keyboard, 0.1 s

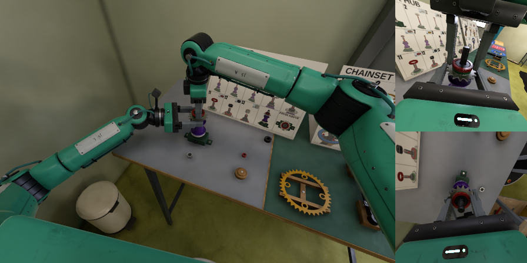R 3 402 475, 1 100 -1, 1 -1 -100, 45. L 1 430 475, 99 10 13, 13 -1 -99, 67. Base. Camera 556, 0 73 68, 100 0 0

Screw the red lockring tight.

R> x10 L> x10
